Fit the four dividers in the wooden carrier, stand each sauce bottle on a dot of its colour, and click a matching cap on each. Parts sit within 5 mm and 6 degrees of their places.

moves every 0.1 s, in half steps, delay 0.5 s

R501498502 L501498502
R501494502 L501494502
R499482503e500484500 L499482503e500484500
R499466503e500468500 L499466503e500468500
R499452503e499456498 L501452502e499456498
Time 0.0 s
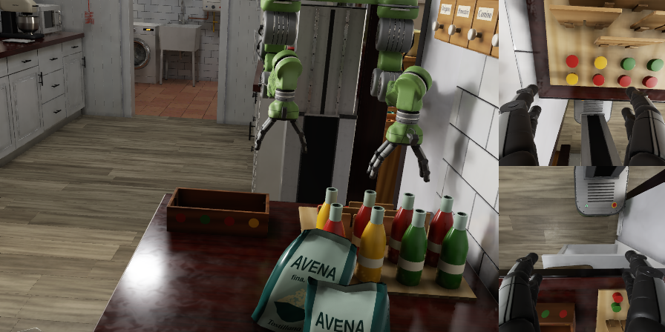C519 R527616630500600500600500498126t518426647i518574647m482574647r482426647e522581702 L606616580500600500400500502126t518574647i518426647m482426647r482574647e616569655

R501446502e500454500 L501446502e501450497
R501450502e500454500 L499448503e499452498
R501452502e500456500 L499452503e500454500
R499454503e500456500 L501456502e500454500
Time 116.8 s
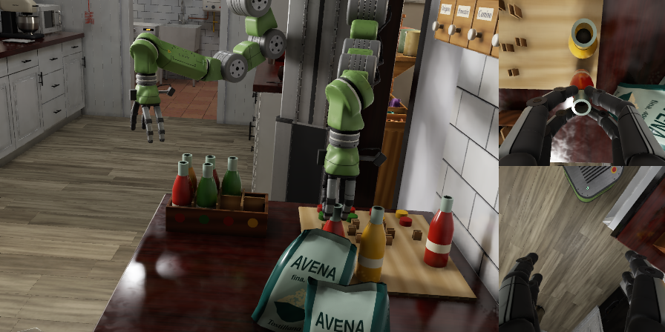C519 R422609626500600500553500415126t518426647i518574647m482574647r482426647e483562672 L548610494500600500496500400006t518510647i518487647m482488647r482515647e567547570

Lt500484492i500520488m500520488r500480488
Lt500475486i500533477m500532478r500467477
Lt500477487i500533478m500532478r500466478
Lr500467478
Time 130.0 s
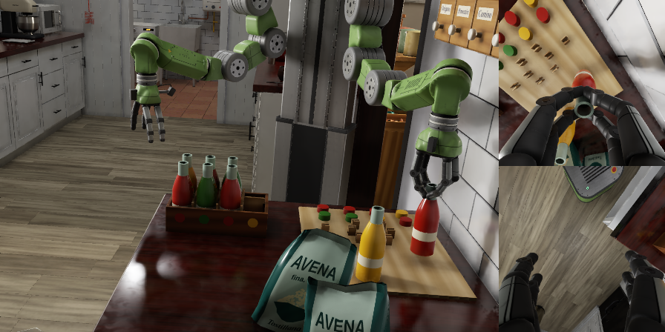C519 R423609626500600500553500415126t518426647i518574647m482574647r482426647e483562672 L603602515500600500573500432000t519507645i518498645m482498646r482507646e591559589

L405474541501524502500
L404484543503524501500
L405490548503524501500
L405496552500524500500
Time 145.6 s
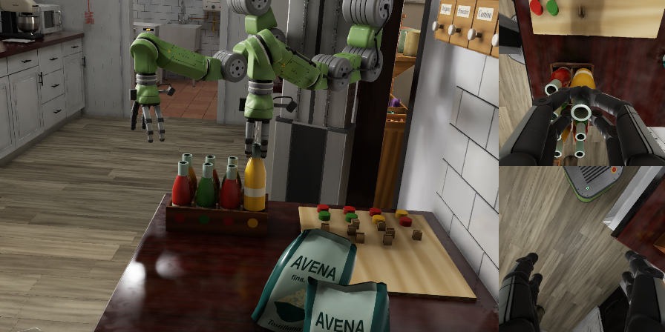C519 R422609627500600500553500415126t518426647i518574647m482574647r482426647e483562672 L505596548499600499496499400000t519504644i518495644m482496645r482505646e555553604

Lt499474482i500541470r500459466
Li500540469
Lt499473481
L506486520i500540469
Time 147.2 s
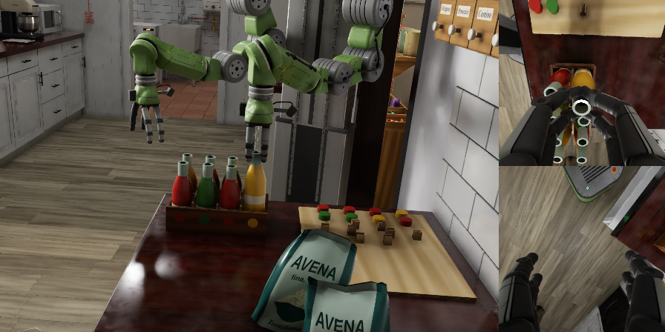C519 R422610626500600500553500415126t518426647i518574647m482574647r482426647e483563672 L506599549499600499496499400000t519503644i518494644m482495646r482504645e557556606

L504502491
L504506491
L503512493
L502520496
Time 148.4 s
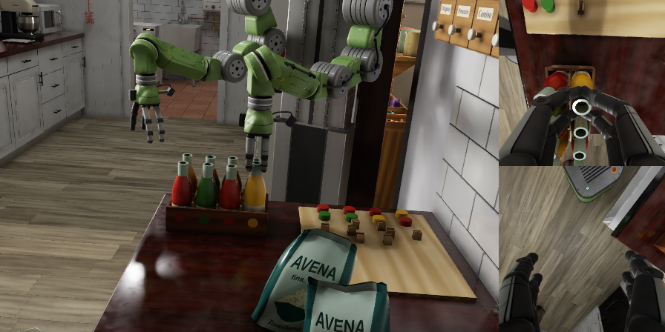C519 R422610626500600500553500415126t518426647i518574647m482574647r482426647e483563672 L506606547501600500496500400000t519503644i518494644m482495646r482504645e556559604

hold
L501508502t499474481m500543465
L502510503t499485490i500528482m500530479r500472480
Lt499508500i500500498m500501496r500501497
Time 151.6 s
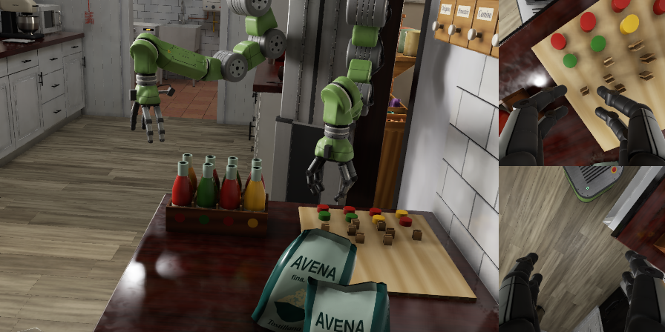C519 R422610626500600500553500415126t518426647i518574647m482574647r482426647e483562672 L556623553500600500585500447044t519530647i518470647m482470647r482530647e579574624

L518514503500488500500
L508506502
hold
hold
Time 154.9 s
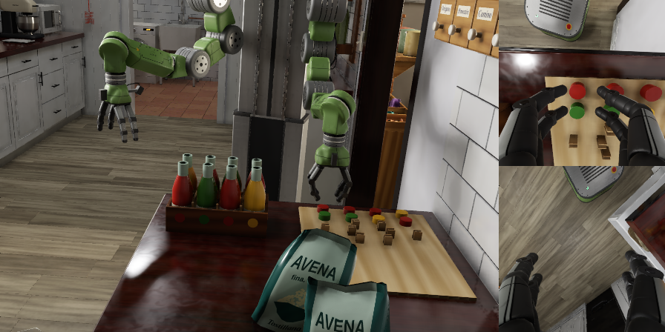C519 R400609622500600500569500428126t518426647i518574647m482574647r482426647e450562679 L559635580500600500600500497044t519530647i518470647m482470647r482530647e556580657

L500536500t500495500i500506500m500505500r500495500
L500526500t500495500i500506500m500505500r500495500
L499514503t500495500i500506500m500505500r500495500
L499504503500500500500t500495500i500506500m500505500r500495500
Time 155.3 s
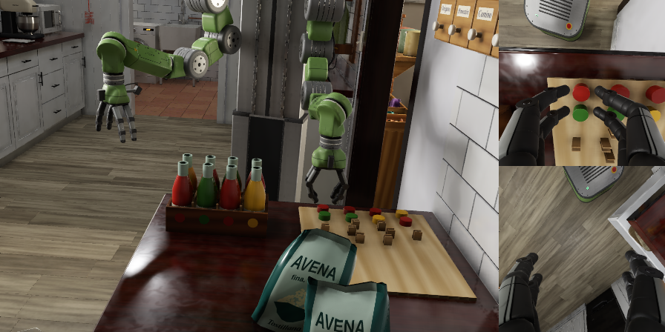C519 R399610622500600500569500428126t518426647i518574647m482574647r482426647e450562679 L557638580501600500600499497035t519525647i518475647m482474647r482526647e555580657

Lt500495500i500506500m500505500r500495500
Lt500495500i500506500m500505500r500495500
Lt500495500i500506500m500505500r500495500
Lt500495500i500506500m500505500r500495500
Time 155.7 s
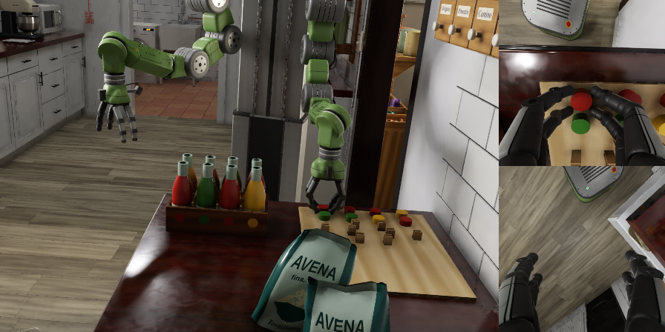C519 R400610622500600500569500428126t518426647i518574647m482574647r482426647e450562679 L557645580500600500600500496022t519519647i518481647m482480647r482520647e555582657

Lt500498499i500504499m500504499r500497499
Lt500497498i500506497m500505497r500496498
L504500502
L502488503i500505498m500504498
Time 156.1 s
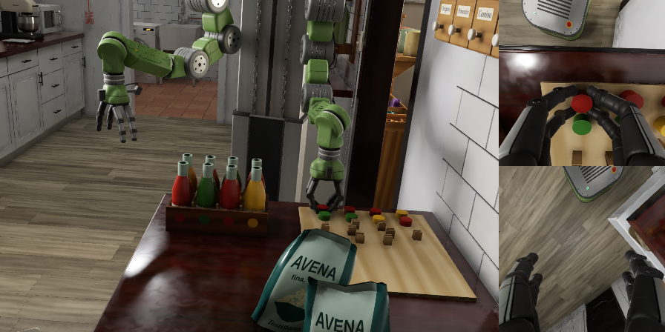C519 R399610622500600500569500428126t518426647i518574647m482574647r482426647e450562679 L557645580500600500600500496011t519513647i518486647m482485647r482515647e555582657

L498472501i500504499
L490450499
L478432495
L460418489
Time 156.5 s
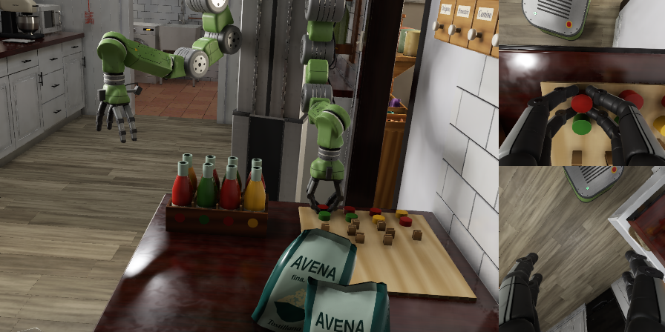C519 R399610622500600500569500428126t518426647i518574647m482574647r482426647e449562679 L557645580500600500600500496009t519512647i518487647m482486647r482514647e555582657

L447412484
L441410481
L441412481
L439412482
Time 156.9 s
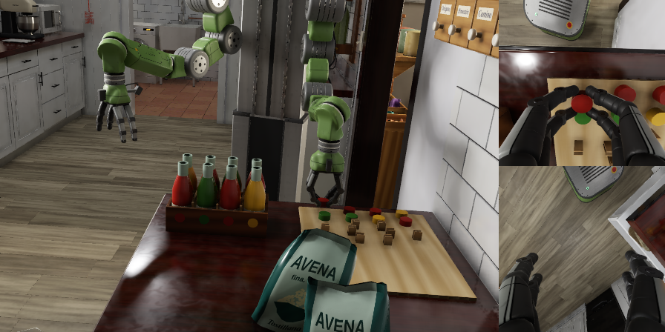C519 R400610622500600500569500428126t518426647i518574647m482574647r482426647e450562679 L556639580500600500600500496008t519512647i518488647m482486646r482514647e555581657

L435414479
L427420477
L421432476
L412446473
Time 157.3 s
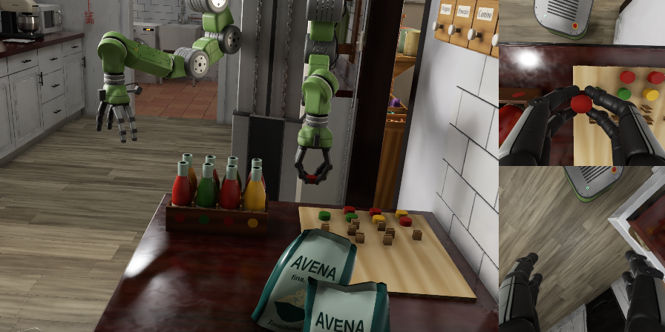C519 R399610622500600500569500428126t518426647i518574647m482574647r482426647e450562679 L544619576501600499600499496006t519511646i518489647m482486646r482514646e554576652

L405460470
L400476468
L400490468
L398498469
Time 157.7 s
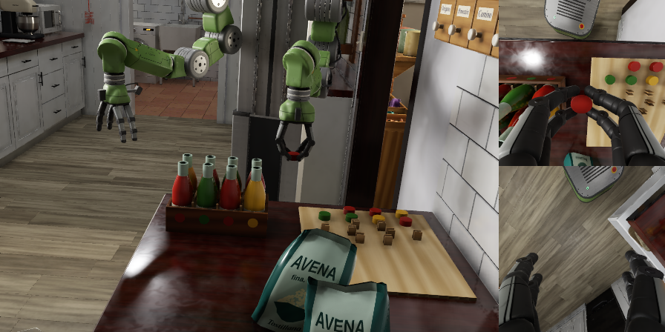C519 R400610622500600500569500428126t518426647i518574647m482574647r482426647e450562679 L529602571501600500600499496006t519511646i518489647m482486646r482514647e550566642

L397500468
L397500468
L399498467
L399500467
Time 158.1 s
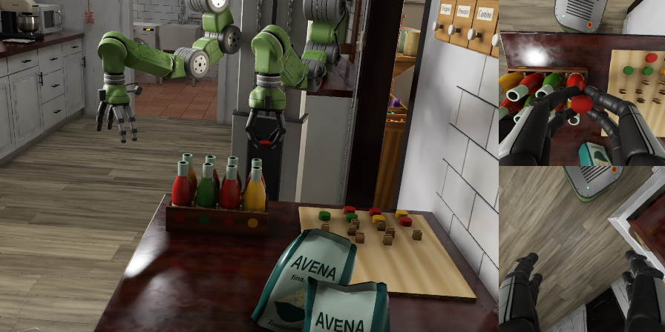C519 R399610622500600500569500428126t518426647i518574647m482574647r482426647e450562679 L511595565501600500600499496005t519511646i518489647m482486646r482514647e541559631

L402500467
L414500472
L429498476
L450498484
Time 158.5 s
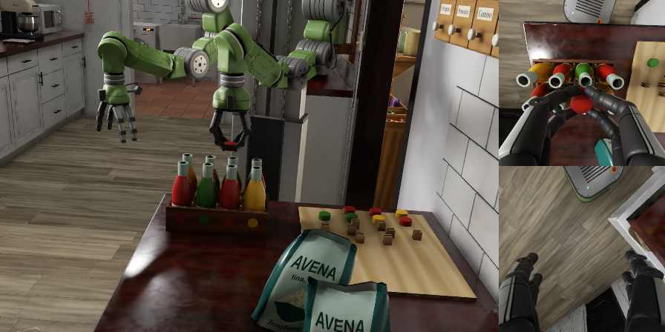C519 R399610622500600500569500428126t518426647i518574647m482574647r482426647e450562679 L486595558501600501600499496005t519511646i518489646m482486646r482514646e528557620

L470500490
L488502496
Lt499500500i500502499m500503499r500495498
hold
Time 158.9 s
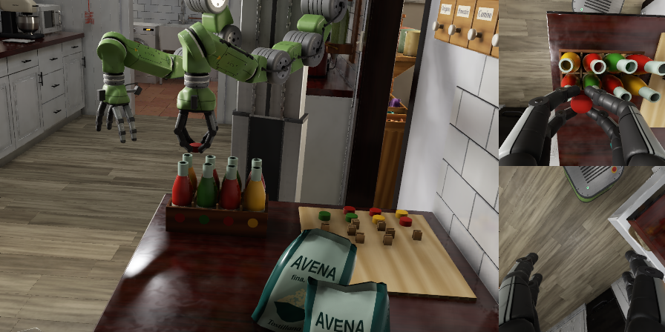C519 R399610622500600500569500428126t518426647i518574647m482574647r482426647e450562679 L466595551501600501600499496005t519511646i518489646m482486646r482514647e514551610

hold
hold
hold
L506498501
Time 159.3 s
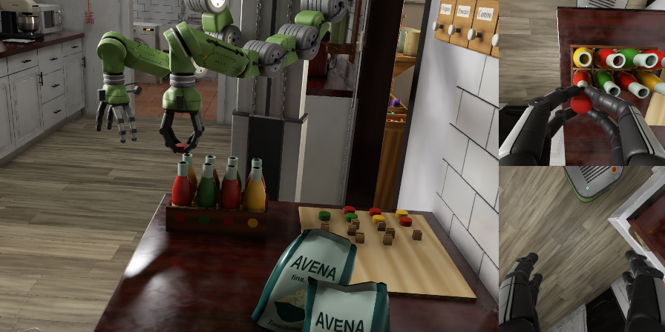C519 R399610622500600500569500428126t518426647i518574647m482574647r482426647e450562679 L459595549501600500600499496005t519511646i518489646m482486646r482514646e508546607

L508498502
L508498502
L506498501
hold
hold
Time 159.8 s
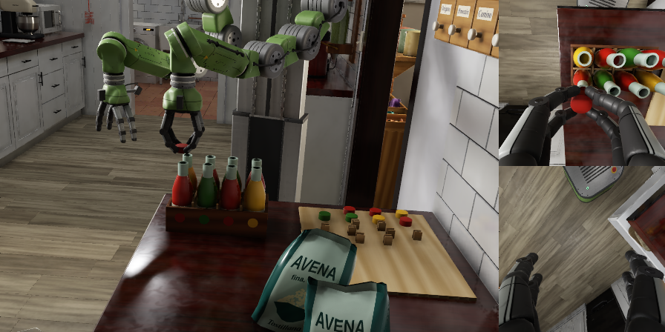C519 R399610622500600500569500428126t518426647i518574647m482574647r482426647e450562679 L460595549500600500600500496006t518512646i518490646m482486646r482514646e508546607

L504512502
L503528505
L503538505
L504540502
L504534502
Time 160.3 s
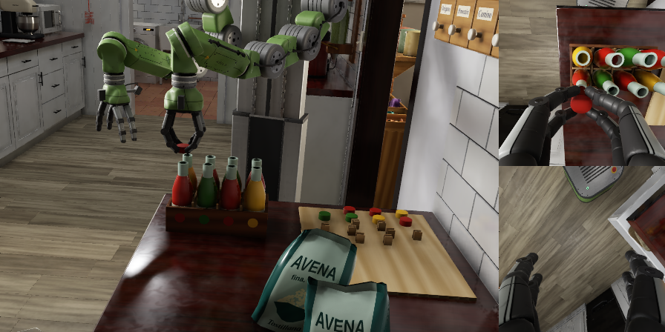C519 R399610622500600500569500428126t518426647i518574647m482574647r482426647e450562679 L460595549500600500600500496006t518512646i518490646m482486646r482514646e509547607

L504526502
L504514502t501499499i500501499m500504499
hold
hold
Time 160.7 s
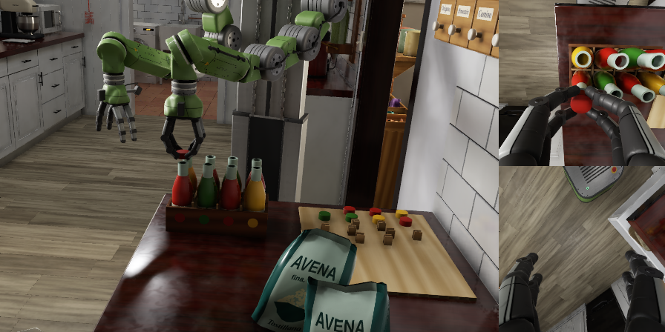C519 R399610622500600500569500428126t518426647i518574647m482574647r482426647e450562679 L460600549500600500600500496006t518512646i518490646m482486646r482514646e509549608

Lt500499500
Lm500503499r500497499
L503502501i500501500m500501500r500499500
L504504502t500501500i500499500m500499500r500501500
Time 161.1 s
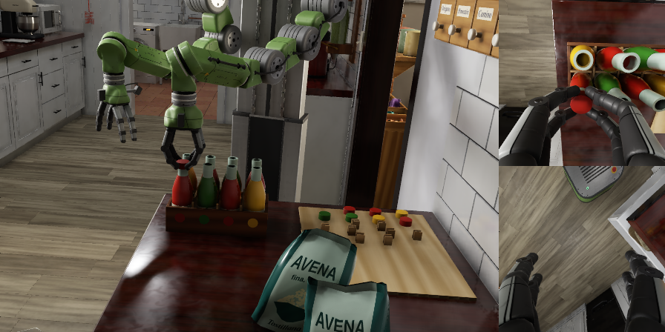C519 R399610622500600500569500428126t518426647i518574647m482574647r482426647e450562679 L460606549500600500600500496006t518512646i518489646m482486646r482514646e510551608

Lt500502500i500498500m500498500r500501500
L504506502t500503500i500497500m500498500r500502500
Lt500503500i500496501m500497500r500503500
Lt500506500i500492501m500494500r500506500
L504486502t500511500i500485501m500489500r500511500
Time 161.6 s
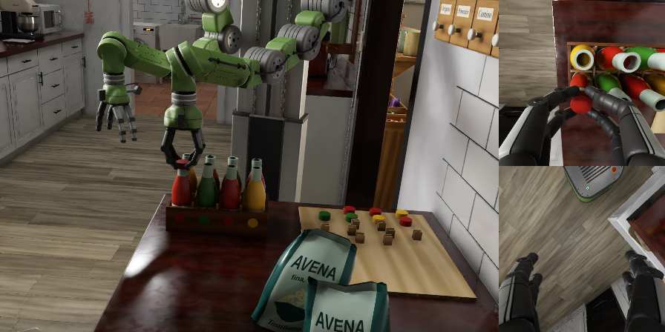C519 R399610622500600500569500428126t518426647i518574647m482574647r482426647e450562679 L460606549500600500600500496006t519511646i518489646m482486646r482514646e510551608

L504472502t500514500i500481500m500488500r500512500
L507454503i500489500
L515448505i500496500
L535458507
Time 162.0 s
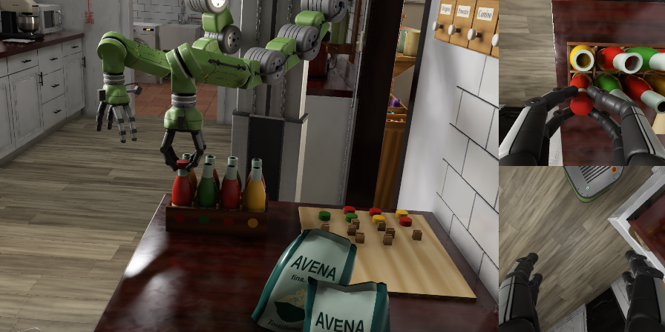C519 R399610622500600500569500428126t518426647i518574647m482574647r482426647e450562679 L460607549500600500600500496013t519515646i518486646m482483646r482517646e510551608

L557478509
L580492511
L597500515
L607502516
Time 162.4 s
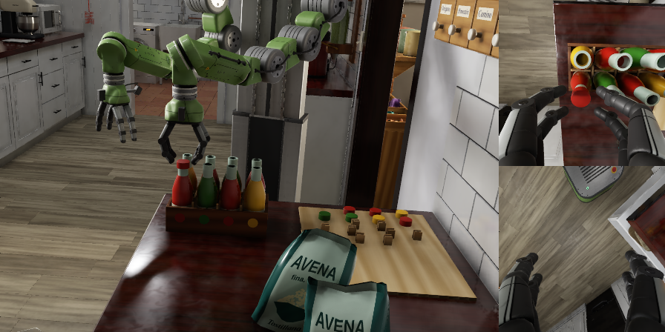C519 R399610622500600500569500428126t518426647i518574647m482574647r482426647e450562679 L461600549500600500600500496044t519529646i518469646m482471646r482529646e510550608

L612502517
L612502517
L612504517
L611504515
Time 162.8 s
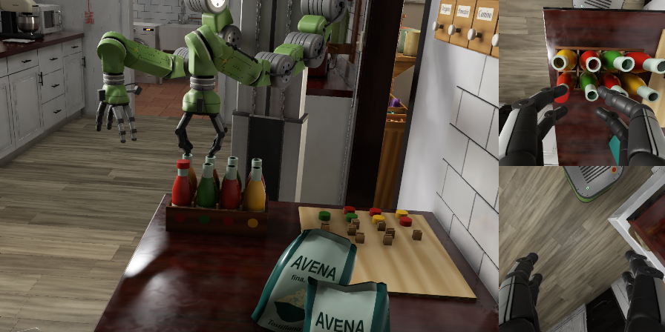C519 R399610622500600500569500428126t518426647i518574647m482574647r482426647e450562679 L471596550500600499600500496044t519530646i518470646m482470646r482530646e516554611

L611504515
L609508516
L609516516
L609524516
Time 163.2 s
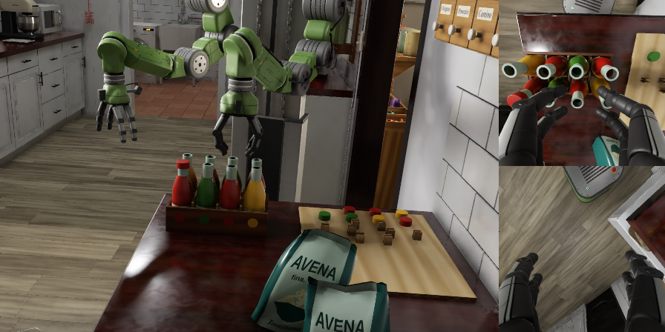C519 R399610622500600500569500428126t518426647i518574647m482574647r482426647e450562679 L496597554499600499600501496044t519530646i518470646m482470646r482530646e529560617

L605530517
L601540514
L598546514
L595552516
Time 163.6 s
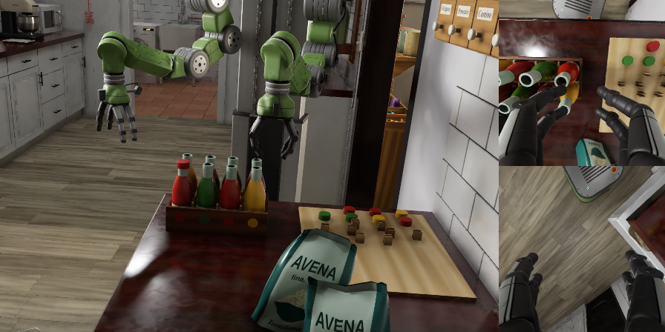C519 R399610622500600500569500428126t518426647i518574647m482574647r482426647e450562679 L519598557499600499600501496044t519530646i518470646m482470646r482530646e541563625

L595554516
L592554515
L594554514
L594554514
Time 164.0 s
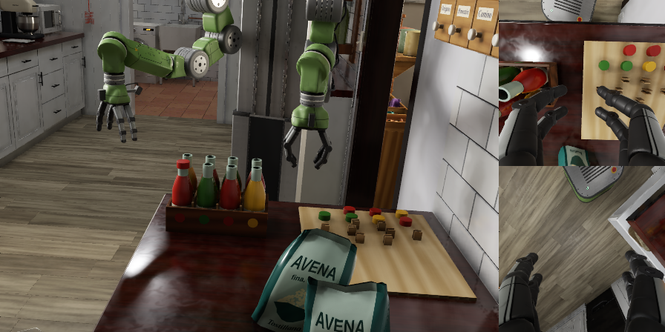C519 R399610622500600500569500428126t518426647i518574647m482574647r482426647e450562679 L541605560499600500600501496044t519530646i518470646m482470646r482530646e550568631

L592552515
L592552515
L589550515
L578544512
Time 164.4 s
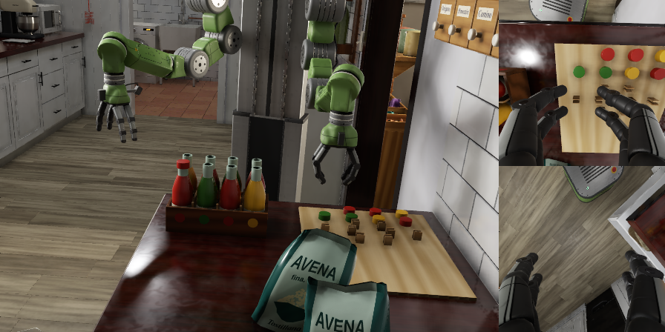C519 R399610622500600500569500428126t518426647i518574647m482574647r482426647e450562679 L561617562499600500600501496044t519530646i518470646m482470646r482530646e556574636

L566536511
L548526508
L529516505
L512508504
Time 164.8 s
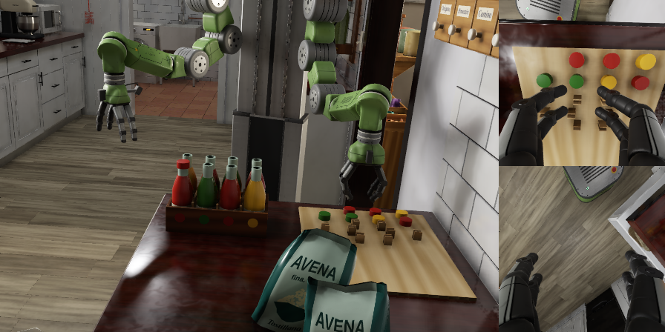C519 R400610622500600500569500428126t518426647i518574647m482574647r482426647e450562679 L578627565499600500600501496044t519530646i518470646m482470646r482530646e561579638

hold
hold
hold
hold
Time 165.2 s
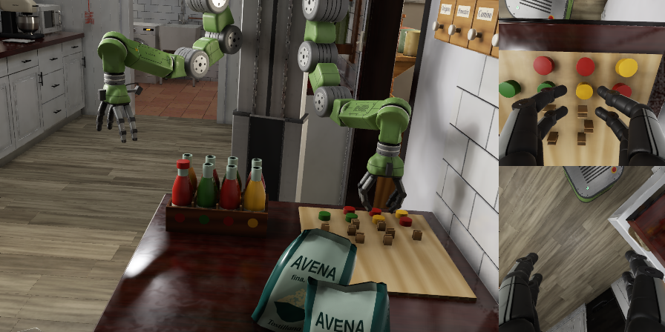C519 R400610622500600500569500428126t518426647i518574647m482574647r482426647e450562679 L593636567499600500600501496044t519530646i518470646m482470646r482530646e565580638

hold
L498498501
hold
hold
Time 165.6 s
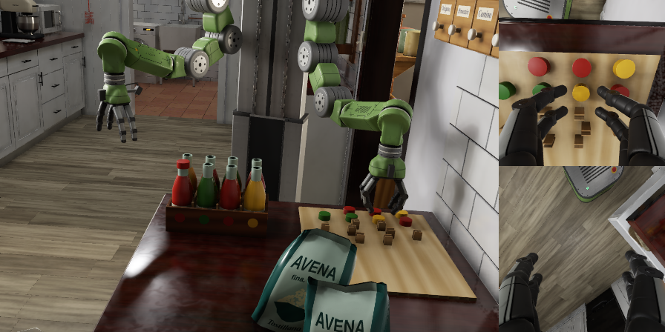C519 R400610622500600500569500428126t518426647i518574647m482574647r482426647e450562679 L594637567500600500600500496044t519530646i518470646m482470646r482530646e565580638

L499498503
hold
L499504503t500496500i500505500m500505500r500495500
L498512501
L498524501i500505500
L499534503t500496500i500505500m500505500r500496500
L501534502i500505500r500496500
L501526502t500496500i500505500m500504500r500496500
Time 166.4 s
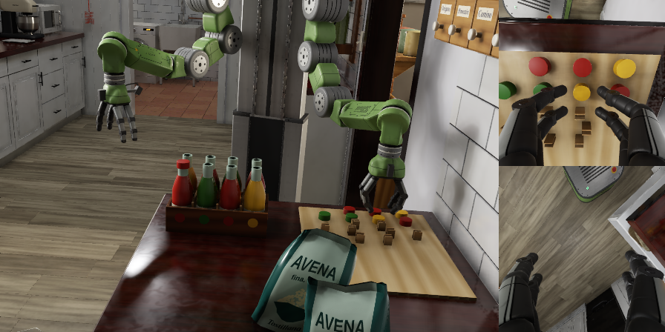C519 R400610622500600500569500428126t518426647i518574647m482574647r482426647e450562679 L594636567500600500600500496043t519530646i518470646m482470646r482530646e565580638

L501514502t500497500i500505500m500504500r500496500
L499506503t500497500i500505500m500504500r500496500
Lt500497500i500505500m500504500r500496500
Lt500497500i500505500m500504500r500496500
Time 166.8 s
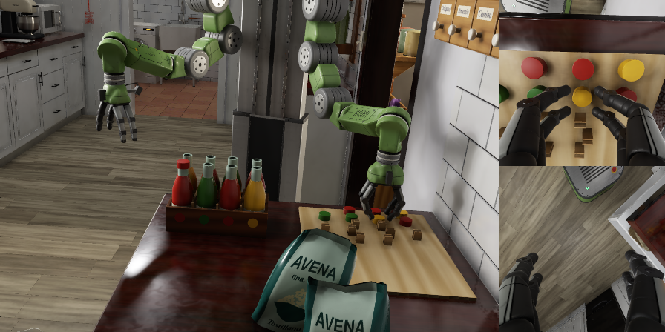C519 R400610622500600500569500428126t518426647i518574647m482574647r482426647e450562679 L594642567500600500600500496032t519524646i518476646m482476646r482524646e565581638

Lt500497500i500505500m500504500r500496500
Lt500497500i500505500m500504500r500496500
Lt500497500i500505500m500504500r500496500
Lt500497500i500505500m500504500r500496500
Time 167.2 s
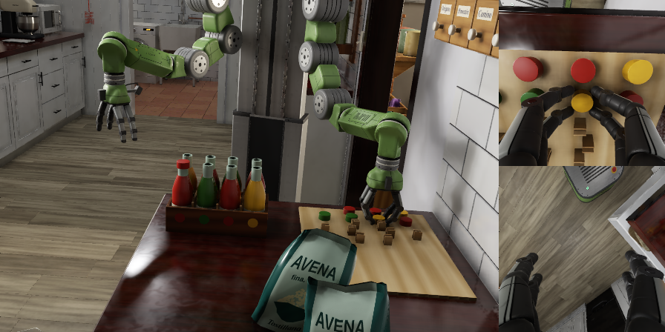C519 R400610622500600500569500428126t518426647i518574647m482574647r482426647e450562679 L594645567500600500600500496022t519520646i518482646m482481646r482519646e565582638

Lt500496501i500499500m500504500r500501500
L501494502t500501501i500499500m500505500r500501500
L501482502t500498499i500505498m500504498r500495498
L491462501r500493498
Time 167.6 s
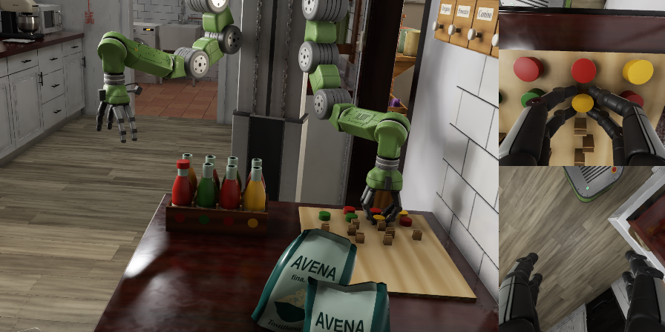C519 R399610622500600500569500428126t518426647i518574647m482574647r482426647e450562679 L594645567500600500600500496014t519517646i518486646m482485646r482515646e565582638

L473446503m500501498
L452438502m500502499
L427436501r500496499
L412436499
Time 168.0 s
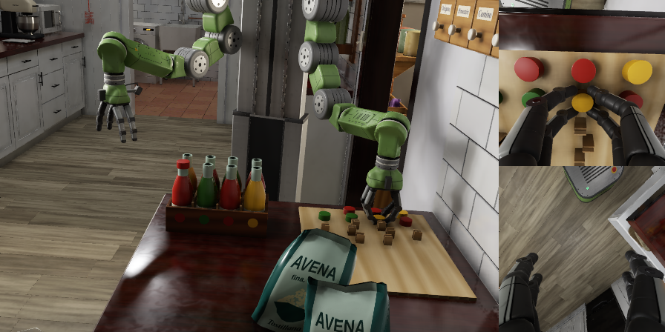C519 R400610622500600500569500428126t518426647i518574647m482574647r482426647e450562679 L594644567500600500600500496013t519516647i518486647m482488647r482515647e565582638

L407438499
L409440498
L409440498
L409438498
